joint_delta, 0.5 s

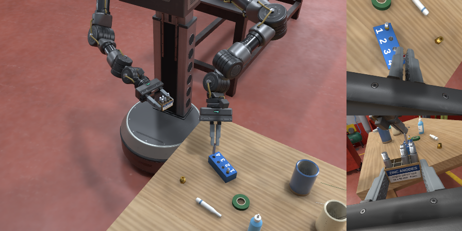R joints 36 -10 -64 66 -11 -2 -153, 519 297 102, 34 93 -9, 94 -35 0, 53. L joints 85 65 -107 93 -40 -37 -45, 619 555 108, 61 31 -73, 46 -89 0, 6. Torso joints 753. Camera 1478 837 1057, -65 -34 -68, -48 88 1

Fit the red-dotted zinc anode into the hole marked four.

R500500500501500500500495 L481493496481524501493498
